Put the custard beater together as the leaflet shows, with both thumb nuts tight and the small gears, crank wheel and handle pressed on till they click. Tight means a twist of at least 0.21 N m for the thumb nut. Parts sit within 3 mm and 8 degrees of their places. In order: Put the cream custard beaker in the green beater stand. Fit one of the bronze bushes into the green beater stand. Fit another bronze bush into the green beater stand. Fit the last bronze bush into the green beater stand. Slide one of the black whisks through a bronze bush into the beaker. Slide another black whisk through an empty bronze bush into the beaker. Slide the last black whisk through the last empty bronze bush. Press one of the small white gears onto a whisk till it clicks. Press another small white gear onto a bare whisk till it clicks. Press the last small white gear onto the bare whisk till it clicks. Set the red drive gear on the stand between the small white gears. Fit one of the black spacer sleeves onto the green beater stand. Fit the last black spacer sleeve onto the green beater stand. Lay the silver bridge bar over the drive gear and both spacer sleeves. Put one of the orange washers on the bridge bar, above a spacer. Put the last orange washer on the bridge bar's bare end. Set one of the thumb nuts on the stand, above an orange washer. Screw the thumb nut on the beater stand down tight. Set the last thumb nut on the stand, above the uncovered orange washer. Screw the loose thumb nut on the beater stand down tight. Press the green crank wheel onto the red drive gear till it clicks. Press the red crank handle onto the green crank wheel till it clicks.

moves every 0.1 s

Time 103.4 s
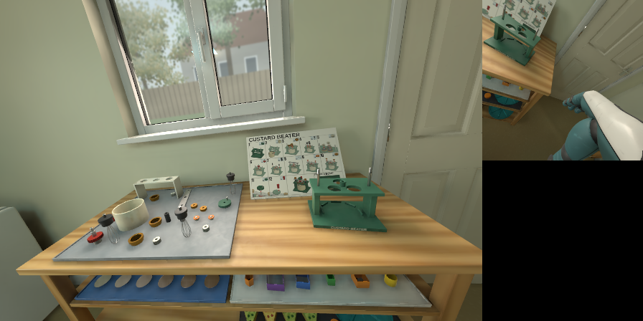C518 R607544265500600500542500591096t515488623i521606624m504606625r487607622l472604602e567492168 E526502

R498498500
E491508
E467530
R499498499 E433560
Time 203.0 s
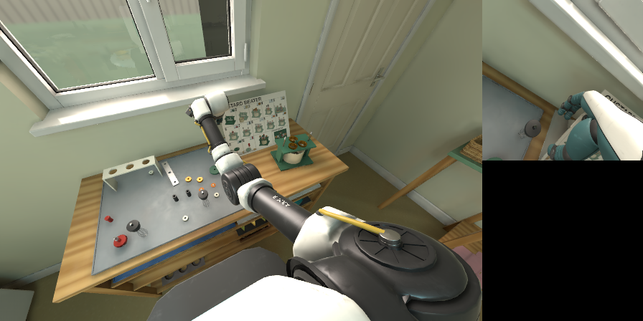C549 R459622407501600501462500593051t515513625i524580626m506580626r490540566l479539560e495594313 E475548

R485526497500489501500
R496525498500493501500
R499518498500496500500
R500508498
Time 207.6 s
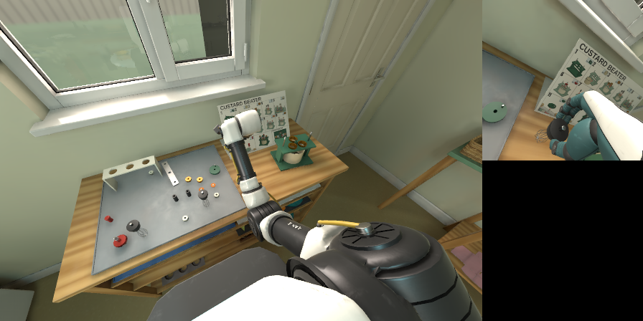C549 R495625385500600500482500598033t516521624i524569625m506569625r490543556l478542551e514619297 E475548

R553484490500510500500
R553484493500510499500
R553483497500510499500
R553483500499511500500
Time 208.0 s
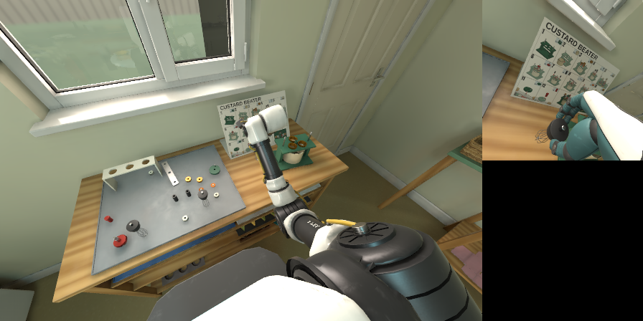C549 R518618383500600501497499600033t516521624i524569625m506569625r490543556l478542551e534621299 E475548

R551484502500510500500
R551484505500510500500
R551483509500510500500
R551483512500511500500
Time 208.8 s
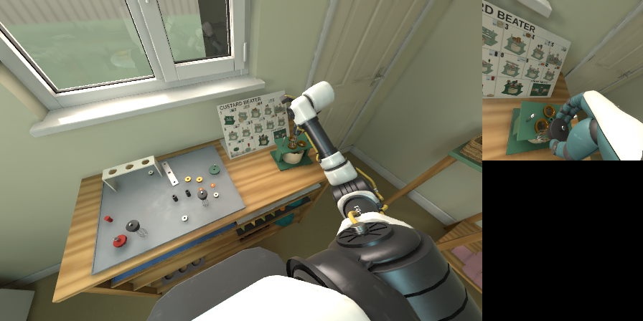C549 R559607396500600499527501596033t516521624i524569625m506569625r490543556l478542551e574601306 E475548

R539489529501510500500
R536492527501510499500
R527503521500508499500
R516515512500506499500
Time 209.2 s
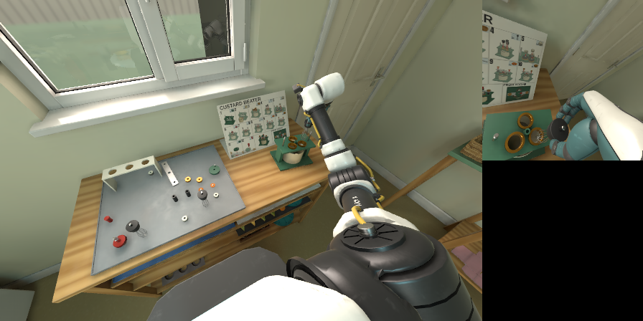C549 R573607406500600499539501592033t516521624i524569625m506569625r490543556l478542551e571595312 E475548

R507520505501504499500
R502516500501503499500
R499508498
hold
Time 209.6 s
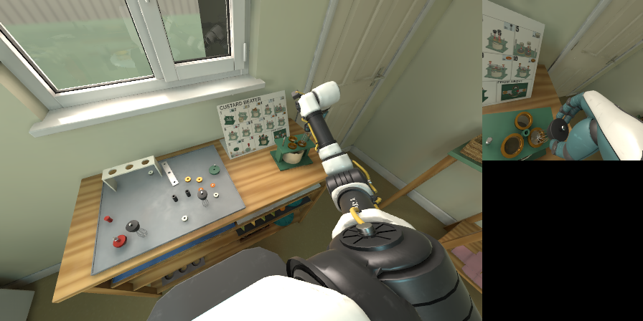C549 R574613407500600500542500591033t516521624i524569625m506569625r490543556l478542551e570598311 E475548

R498499499
hold
hold
hold
R500501499
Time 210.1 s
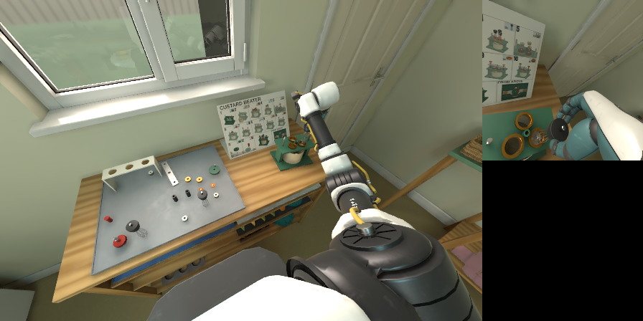C549 R574613407500600500542500591033t516521624i524569625m506569625r490543556l478542551e570598311 E475548

R501505500
R500510500
R499514500
R499519499
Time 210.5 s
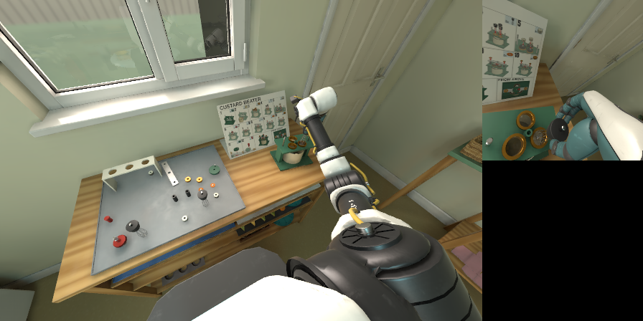C549 R574619408500600500542500591033t516521624i524569625m506569625r490543556l478542551e569599310 E475548

R500522498
R500522498
R499520498
R499518499
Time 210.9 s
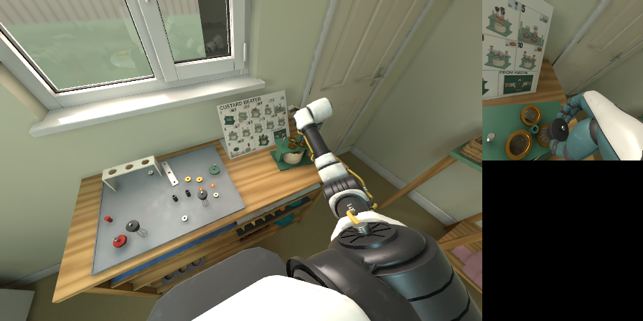C549 R574629408500600500542500591033t516521624i524569625m506569625r490543556l478542551e569603308 E475548

R500517498
R499514499
R499512498
R499510498
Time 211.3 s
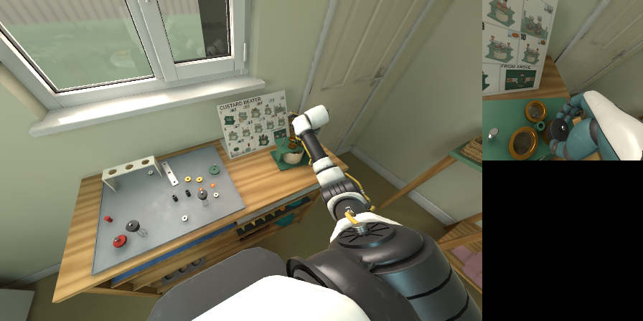C549 R574635408500600500542500591033t516521624i524569625m506569625r490543556l478542551e568605307 E475548

R500508498
R500506499
R500504499
R499501499
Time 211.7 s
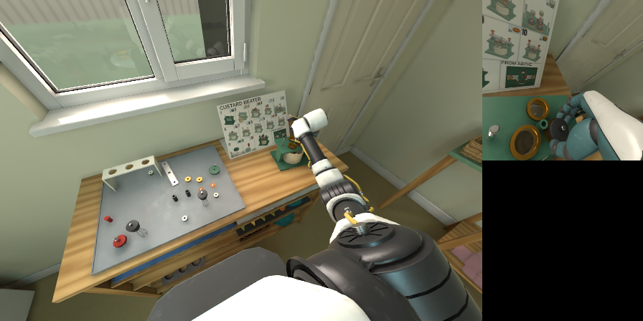C549 R575638408501600500542500591033t516521624i524569625m506569625r490543556l478542551e567606306 E475548

hold
hold
Rt500508499i500496499m500496499
Rt500499500i500499500m500499500
Rt500498500i500502500m500502500
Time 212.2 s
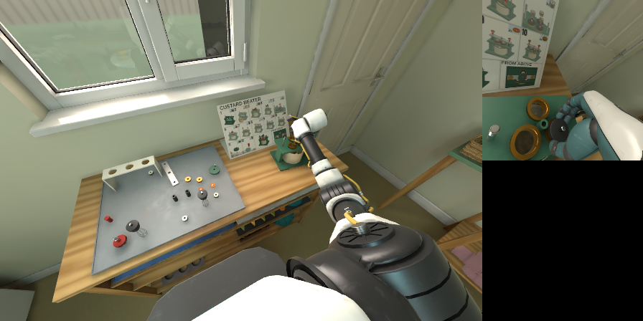C549 R574638408501600500542500591035t516519625i524569626m506569625r490543556l478542551e567606306 E475548

Rt500497500i500505500m500505500
Rt500496500i500508500m500508500r500499502l500499502
Rm500509501r500497503l500499504
Rt500499500i500503500m500505501r500499505l500499503
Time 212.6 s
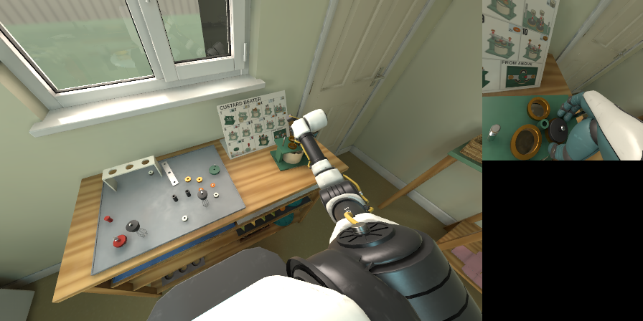C549 R574639408500600500542500591047t515515625i524577626m506577625r490541558l478540554e567606306 E475548

Rm500501500r500499503l501498503
R500492499t500501500m500499500l501498503
R500483498r500499505l501499503
R500472498500498500500
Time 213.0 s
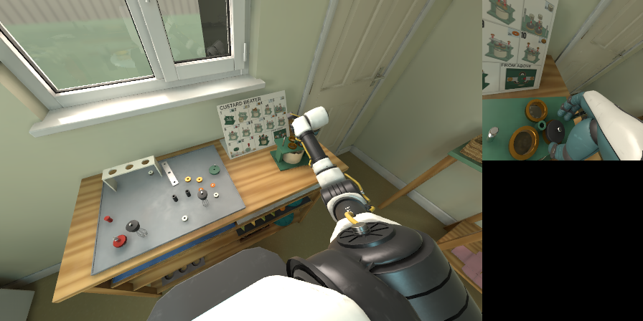C549 R574635408500600500542500591046t515516625i524577626m506577625r490540563l479539558e568605306 E475548

R499463498500493500500r500500504l500500502
R491458497500488500500
R478457495500486500500l500500501
R464467492500485500500
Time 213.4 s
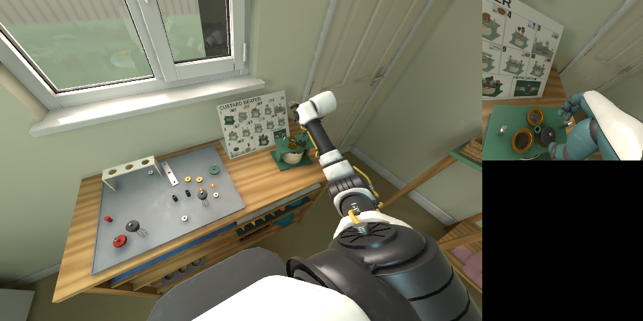C549 R569619407501600500526500597046t515516625i524577626m506577625r490540566l479539559e571600308 E475548

R453483489500484500500
R447497488500484500500
R447504489500485500500
R447507489499485500500
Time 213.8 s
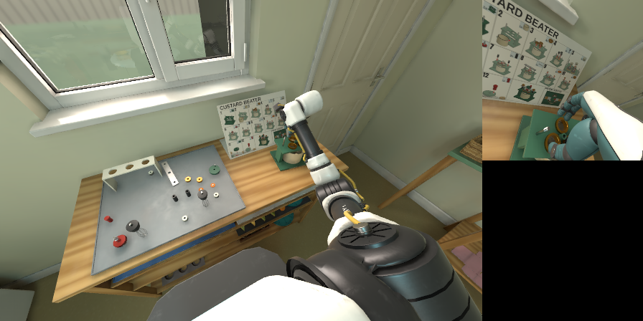C549 R548618402501600501504499600046t515516625i524577626m506577625r490540566l479539559e564605308 E475548

R446508488499484501500
R447508488500484501500
R447508488500484500500
R446508488500485500500
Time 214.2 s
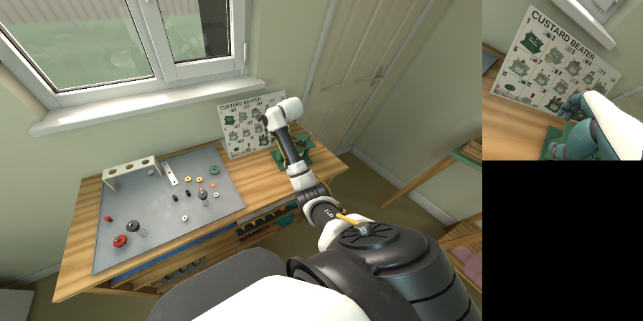C549 R526622398501600500481500598046t515516625i524577626m506577625r490540566l479539559e550612307 E475548

R446508488500485500500
R446508488500484500500
R448508488500484500500
R448508488500485501500
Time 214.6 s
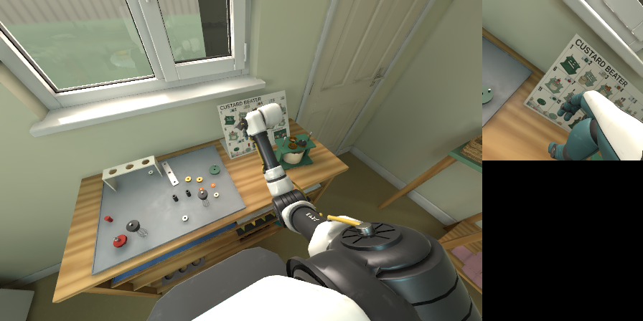C549 R504626393501600500459500591046t515516625i524577626m506577625r490540566l479539559e533616305 E475548

R450508488500486501500
R455506489500487500500
R463505491500489500500
R475502494500492500500
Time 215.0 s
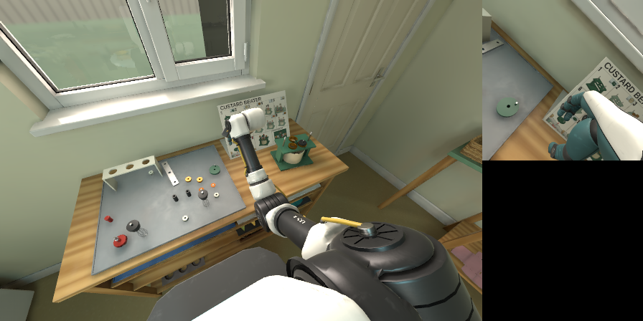C549 R487629390500600500444500583046t515516625i524577626m506577625r490540566l479539559e519617302 E475548

R488501497
hold
hold
hold
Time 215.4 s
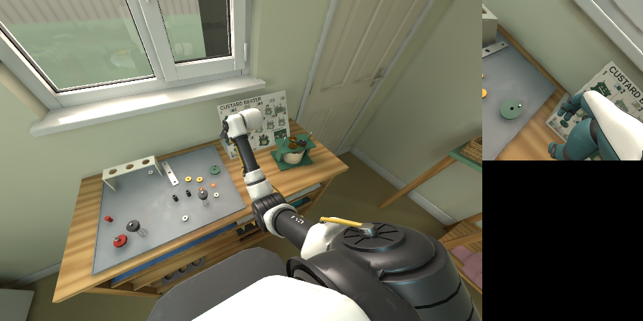C549 R485630390500600500442500582046t515516625i524577626m506577625r490540566l479539559e517617302 E475548

R499498498 B498499502
B493496507
B486491515
R502497497 B479486523
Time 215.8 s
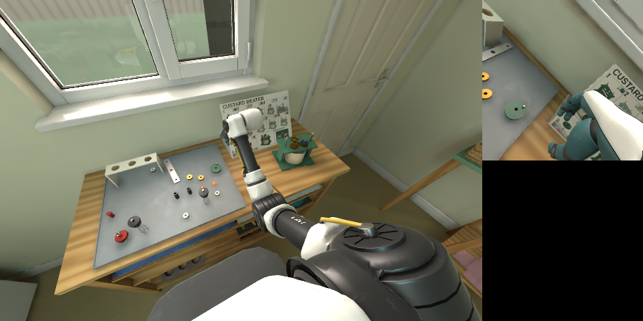C549 R486630389501600500442500582046t515516625i524577626m506577625r490540566l479539559e518617301 E475548

B472482529
B466479535
B462476541
B459474544
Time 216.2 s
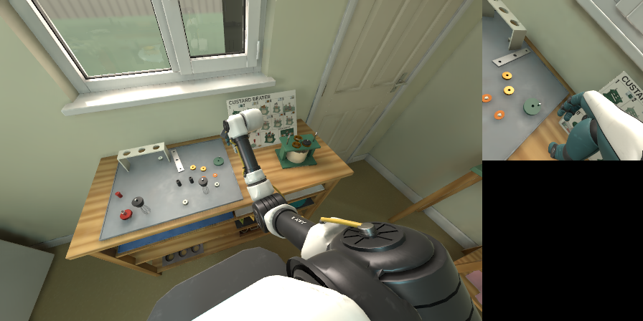C549 R486629389500600500443500582046t515516625i524577626m506577625r490540566l479539559e517617303 E475548

B458473545
B458472546
B457472546
B459474543
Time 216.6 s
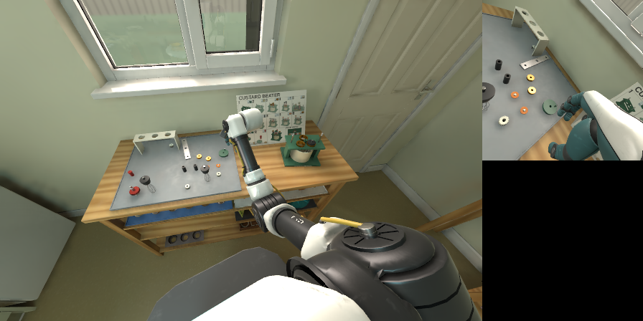C549 R485630390500600500443500582046t515516625i524577626m506577625r490540566l479539559e516617303 E475548

B463476540
B468479535
B475484527
B481488520
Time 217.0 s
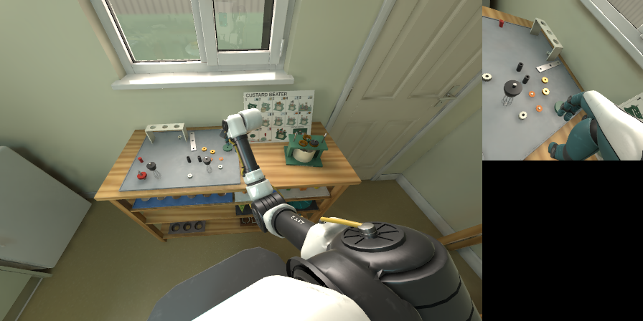C549 R484629390500600500443500582046t515516625i524577626m506577625r490540566l479539559e515617303 E475548

B488493513
hold
hold
hold
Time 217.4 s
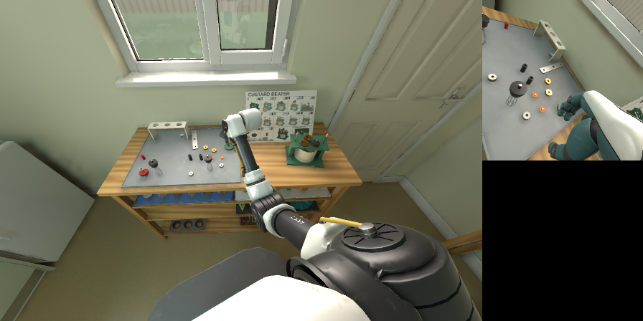C549 R485629389500600500442500582046t515516625i524577626m506577625r490540566l479539559e517617302 E475548

hold
hold
hold
hold
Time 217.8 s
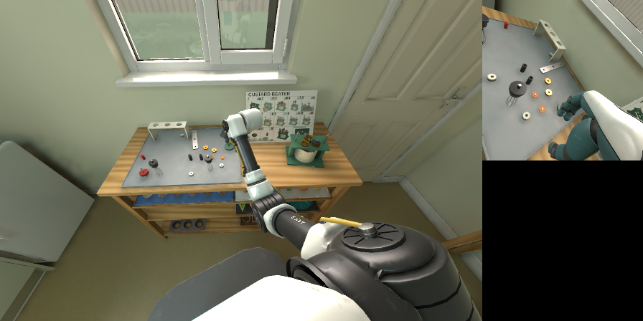C549 R485629389500600500442500582046t515516625i524577626m506577625r490540566l479539559e517617302 E475548

hold
hold
R488498497500498500500t500497500i500503500m500503500
R477497495500495500500
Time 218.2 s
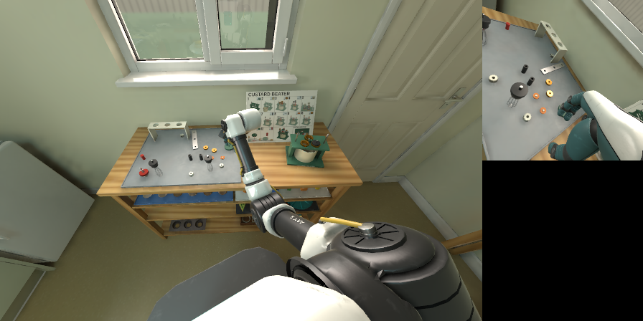C549 R482629389500600500441500581048t515515625i524578626m506578625r490540566l479539559e516616302 E475548

R464496492500492499500
R458496491500491499500
R453496490500490500500
R455497491500490500500
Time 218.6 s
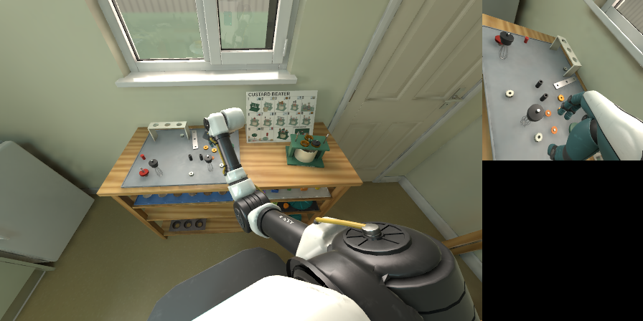C549 R465629386501600500431501572051t515514625i524580626m506580625r490540566l479539559e504613301 E475548

R462499492500491500500
R470503493500493500500
R483508495501496501500
R493512497501497501500
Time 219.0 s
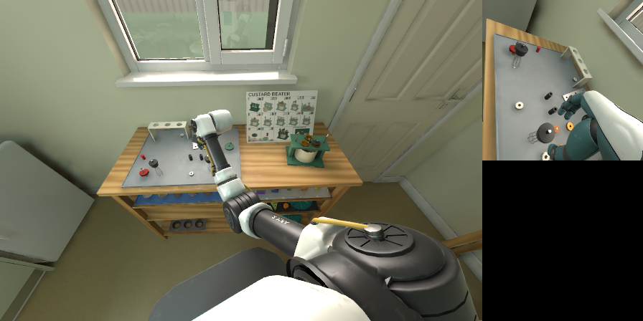C549 R455631384501600500425500566051t515514625i524580626m506580625r490540566l479539559e497610299 E475548

R499509498
R500502499500500500500
hold
hold
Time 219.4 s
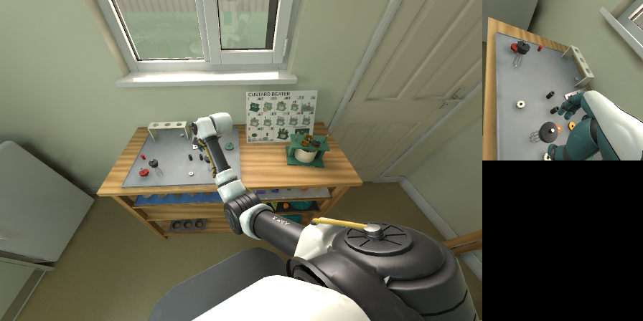C549 R455633384501600500424500565051t515514625i524580626m506580625r490540566l479539559e497610299 E475548

R498506499
R498514499
R499518499
R500516499
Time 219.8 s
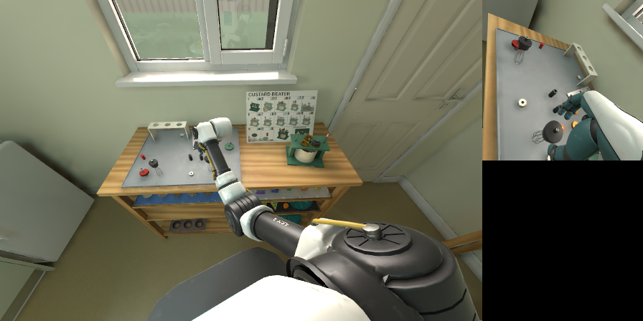C549 R454639384501600500424500565051t515514625i524580626m506580625r490540566l479539559e498611298 E475548

R500513499
R499509498
R499504498
hold
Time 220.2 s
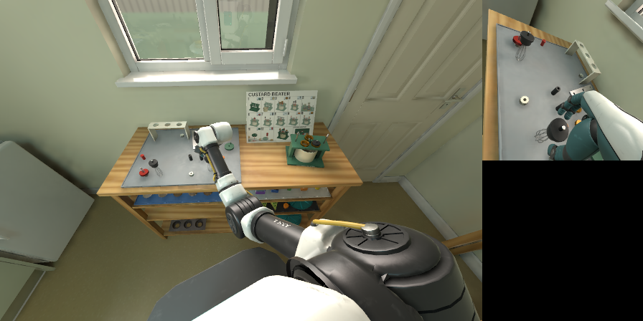C549 R454643384501600500424500565051t515514625i524580626m506580625r490540566l479539559e498612297 E475548

hold
Rt500506500i500495500m500495500
hold
Ri500495500m500495500
Rt500505500i500494500m500495500
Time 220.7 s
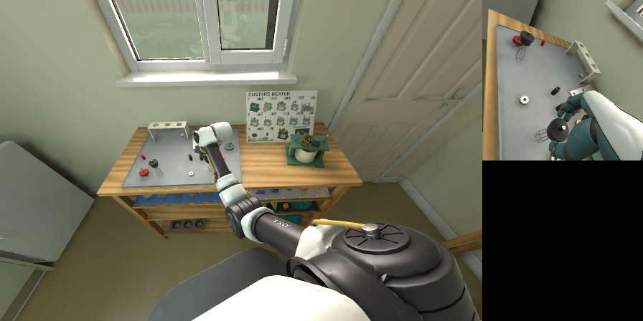C549 R454643384501600500424500565040t515519625i524575626m506575625r490540566l479539559e498612297 E475548

Rt500504500i500494500m500495500
Rt500504500i500494500m500495500
Rt499500500i499499500m500495500
Rt500504499i499498499m500499499
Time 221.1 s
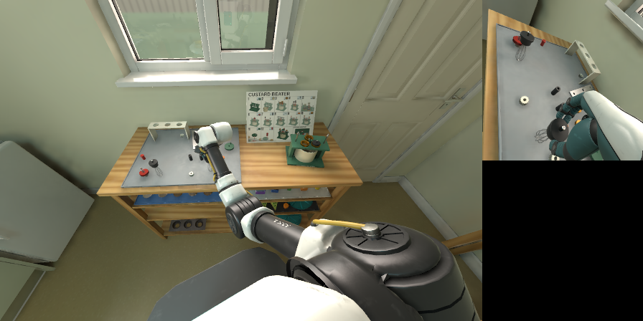C549 R454643384501600500424500565035t515520625i524571626m506570626r490540566l479539559e498612297 E475548

Rt500510498i499495499m500497499r500500499l500501499
Rt501516497i499493499m500495498r500500497l501500497
Rt501516497i499492499m500493498l501501497
Ri499491498r500500497
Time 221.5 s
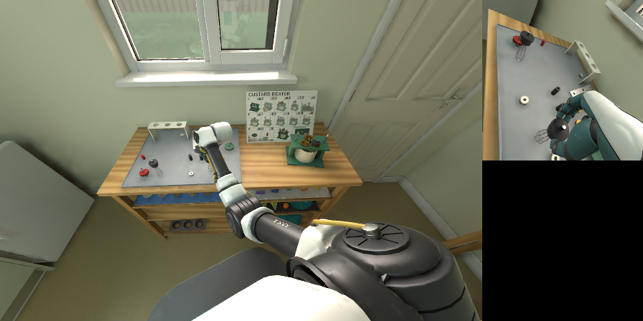C549 R454643384501600500424500565033t515522625i524570626m506570625r490540563l479540556e498612297 E475548

Rm500492498r500500497l501501498
Rl500500498
Rt502516497m500493498r500500497l500500498
hold
R499493499r500501497l500501498
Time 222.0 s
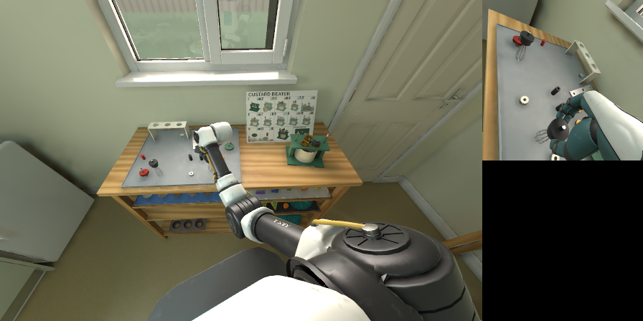C549 R454643384501600500424500565033t515522625i524570626m506570625r490540559l479540554e498613297 E475548

R499484499
R507477499500502499500
R522475498500505499500r499501498l500501498
R538478498500507500500
